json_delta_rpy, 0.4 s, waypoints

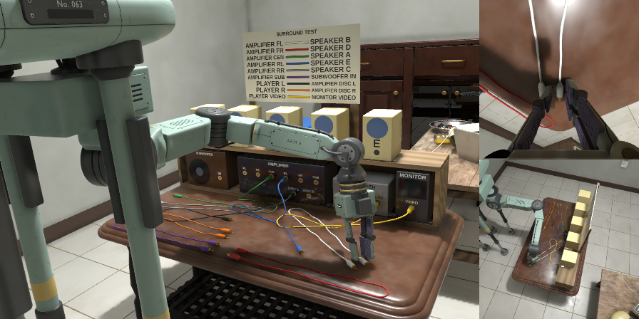R 586 -385 29, -16 -15 -97, 70 -71 0, 23. Base. Camera -380 -588 562, 85 45 -28, 45 -89 -8

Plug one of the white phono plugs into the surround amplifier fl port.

{"arm": {"position": {"x": 0.1, "y": -0.2, "z": -8.6}, "rotation": {"roll": -0.1, "pitch": -0.1, "yaw": 0.0}}, "base": {"forward": 0.2, "left": -0.1, "turn_left": 0.0}}
